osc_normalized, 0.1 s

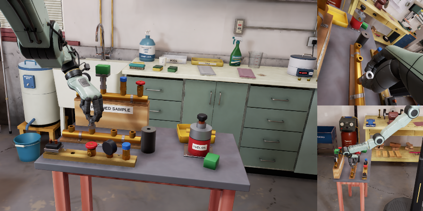R 617 214 107, 0 0 -100, -25 -97 0, 20, tips 23 34 149, 32 74 151, 8 72 150, -13 52 67. Base. Camera -210 -403 530, 87 35 -34, 39 -92 5

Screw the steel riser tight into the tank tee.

[0.000, 0.000, 0.000, 0.000, -0.002, 0.038, 0.61, -0.002, -0.015, 0.000, -0.001, 0.018, -0.001, 0.000, 0.019, 0.000, 0.000, 0.000, 0.000, 0.000, 0.000, 0.000]
